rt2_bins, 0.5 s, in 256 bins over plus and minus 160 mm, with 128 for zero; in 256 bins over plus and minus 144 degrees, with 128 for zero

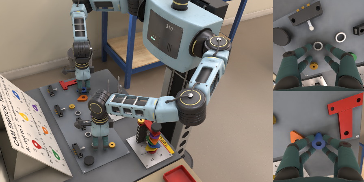R 393 -195 20, 0 0 -100, -37 -93 0, 19, tips 19 -17 131, 19 18 131, -19 17 131, -19 -16 131. L 497 122 20, 0 0 -100, -46 -89 0, 33, tips 18 25 131, 19 -24 131, -19 -25 131, -19 25 131. Camera 853 699 887, -50 -56 -65, -79 60 9

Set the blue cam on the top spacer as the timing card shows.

0 121 146 164 128 128 135 244 128 128 128 128 128 128 128 128 128 128 128 128 128 128 128 128 128 128 178 128 128 128 128 128 128 128 129 128 128 128 128
